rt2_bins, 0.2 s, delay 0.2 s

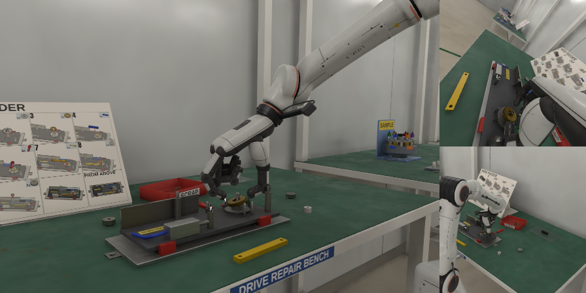R 429 435 51, -1 2 -100, 8 100 2, 27, tips 24 33 155, 24 100 157, 9 61 105, -14 58 92, -30 55 84. Camera -282 726 259, 94 -33 -12, -33 -94 0

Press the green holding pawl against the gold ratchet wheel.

0 129 135 128 128 128 128 205 128 128 128 128 128 128 128 128 128 128 128 128 128 128 128
